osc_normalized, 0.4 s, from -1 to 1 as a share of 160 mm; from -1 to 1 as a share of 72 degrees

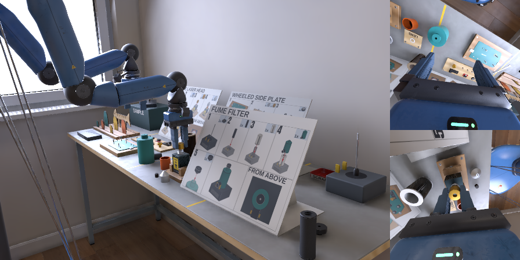R 444 -365 882, -1 0 -100, -95 31 1, 27. L 506 -53 990, 0 0 -100, 0 100 0, 94. Base. Camera -408 -1196 1208, 73 65 -23, 65 -76 -5

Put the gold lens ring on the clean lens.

[-0.001, -0.003, -0.032, 0.002, -0.001, 0.006, 0.66, 0.000, 0.000, 0.000, 0.000, 0.000, 0.000, -1.00, 0.000, 0.000, 0.000]
